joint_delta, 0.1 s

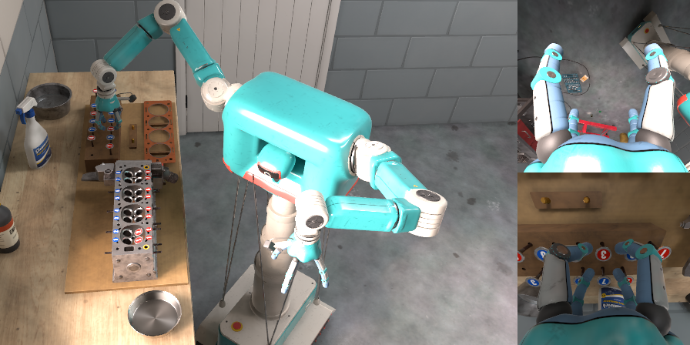R joints 57 133 -95 109 114 -56 -17, 170 -652 137, 1 1 -100, 100 -7 1, 46, tips 0 -30 123, 30 0 123, 0 30 123, -30 0 123. L joints 98 68 -74 96 -71 98 -39, 460 278 312, 0 0 -100, 0 -100 0, 126, tips 0 73 123, 73 0 123, 0 -73 123, -73 0 123. Torso joints 493. Base. Camera 1300 597 1441, -64 -36 -68, -54 84 8

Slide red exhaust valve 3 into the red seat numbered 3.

R498498492502496515501499t500501500i499500500m500499500r500500500 L500500500501500500500500 B500500500
